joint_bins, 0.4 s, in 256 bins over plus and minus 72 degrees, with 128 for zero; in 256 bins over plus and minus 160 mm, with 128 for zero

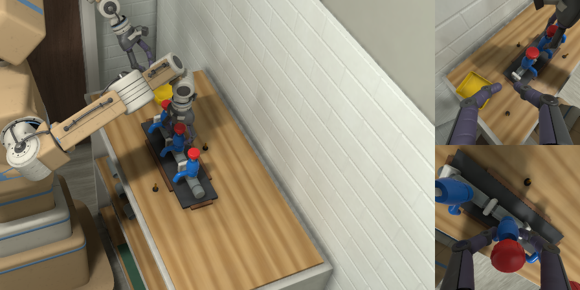R joints 119 -3 -135 65 -56 42 -145, 496 -137 119, 0 0 -100, 59 -81 0, 31, tips 0 -23 145, 0 24 145. L joints 135 26 -123 111 -37 6 -135, 475 98 226, 40 -41 -82, -71 -71 0, 20, tips 0 19 146, 0 -18 146. Torso joints 391. Base. Camera -37 -1295 1512, 34 58 -74, 91 -41 10

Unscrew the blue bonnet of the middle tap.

135 125 113 136 151 134 84 33 128 128 128 128 128 128 128 128 128 128 128 128 128 40 128 128 128 128 128 128 128 128 128 128
